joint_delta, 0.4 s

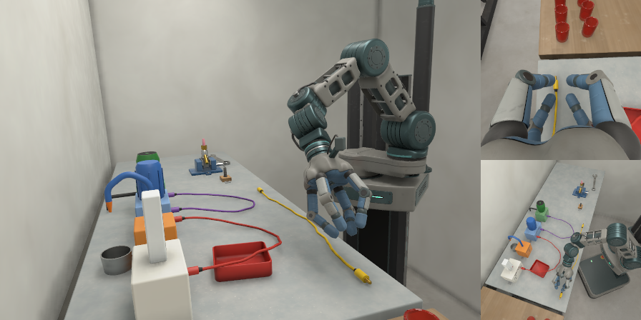R joints -72 103 31 101 -50 28 87, 588 139 103, 45 52 -73, 20 -85 -48, 36, tips 0 -28 158, 27 0 158, 0 27 158, -28 0 157. Torso joints 582. Base. Camera 1236 365 391, -79 -58 -21, -58 81 -6

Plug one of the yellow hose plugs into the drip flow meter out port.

R494478531480500502483500t500500500i500500500m500500500r500500500 T497 B500500500
